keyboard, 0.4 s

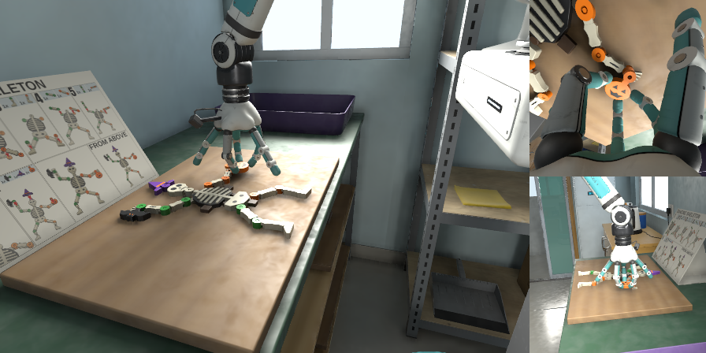R -67 277 727, 0 100 0, 41 0 91, 38, tips 0 -27 146, 102 -33 138, 17 23 146, -15 21 146, -106 -34 136. Base. Camera 325, -1 39 92, 100 4 0

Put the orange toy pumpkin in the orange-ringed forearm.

> f7 x15
